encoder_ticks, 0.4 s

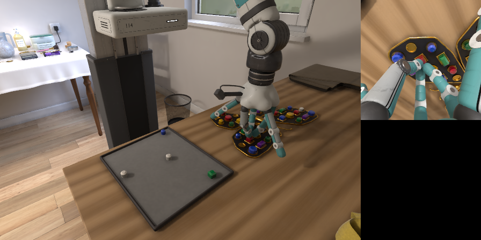R joints -6 56 88 0 36 -84, 641 66 40, 0 0 -100, -2 100 0, 2, tips 0 -7 147, 113 -37 129, 7 8 148, -7 8 148, -111 -36 131. Torso joints 744. Camera 931 -385 385, -70 50 -52, 59 81 -2
1974,2683,3052,2046,2457,1089,2,0,-7,147,113,-37,129,7,8,148,-7,8,148,-111,-36,131,744

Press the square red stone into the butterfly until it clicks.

1974,2697,3046,2046,2448,1089,0,0,9,139,109,-35,133,-4,-6,140,5,-7,141,-109,-35,133,744
